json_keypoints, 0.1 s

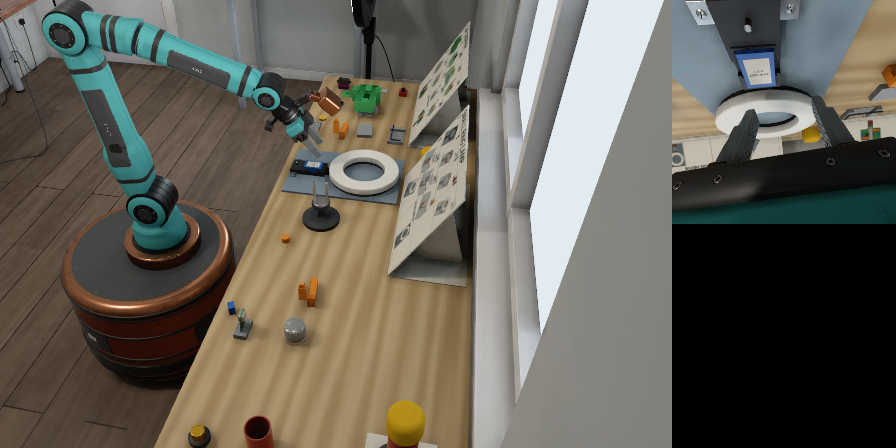R 603 -134 82, 57 -10 -81, 15 99 -1, 61. Camera 426 -1578 1029, 12 75 -65, 99 -16 0
{"arm": {"points": [534.3, -122.2, 179.7, 597.0, -173.8, 82.5, 609.4, -93.9, 81.8]}}

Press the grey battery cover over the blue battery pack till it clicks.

{"arm": {"points": [557.6, -113.3, 199.3, 629.6, -150.6, 102.0, 625.9, -69.8, 101.9]}}
